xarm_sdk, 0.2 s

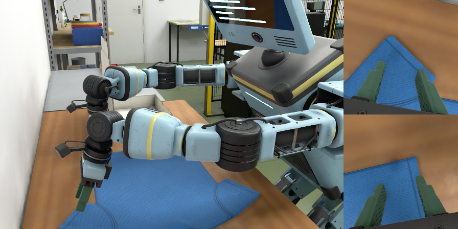R 683 -173 57, 7 0 -100, 0 -100 0, 44. L 747 148 62, 37 1 -93, 0 -100 -1, 45. Base. Camera 721 897 561, -26 -90 -35, -96 27 0
right.set_servo_cartesian([683.4, -172.5, 57.0, 180.0, -4.2, -0.2])
right.set_gripper_position(343)
left.set_servo_cartesian([747.1, 147.6, 62.0, -179.6, -21.6, -0.2])
left.set_gripper_position(347)
base.move(0.0, 0.0, 0.0)

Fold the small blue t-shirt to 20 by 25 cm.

right.set_servo_cartesian([692.1, -173.6, 54.8, 179.9, -4.7, -0.1])
left.set_servo_cartesian([749.7, 146.9, 61.1, -179.6, -21.9, -0.2])
